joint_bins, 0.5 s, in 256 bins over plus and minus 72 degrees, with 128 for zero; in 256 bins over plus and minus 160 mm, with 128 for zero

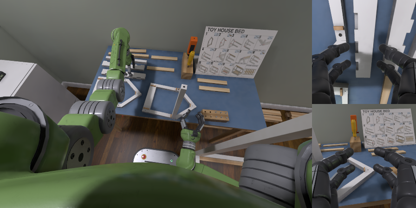R joints -69 -44 -1 120 -68 -91 -137, 358 -156 117, 99 -11 1, -11 -99 -1, 36, tips 18 -26 146, 18 26 146, -18 26 146, -18 -26 147. L joints 7 45 3 53 45 -126 -143, 654 262 64, 1 0 -100, 100 -1 1, 52, tips 18 34 146, 18 -34 146, -18 -34 146, -18 34 147. Torso joints 670. Base. Camera 94 8 736, 43 6 -90, 13 -99 0

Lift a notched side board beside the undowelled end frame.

128 128 128 128 128 128 128 73 128 128 128 128 128 128 128 128 128 128 128 128 128 133 120 119 117 145 118 105 128 128 128 128 128 128 128 128 128 128 128 128 128 128 128 128
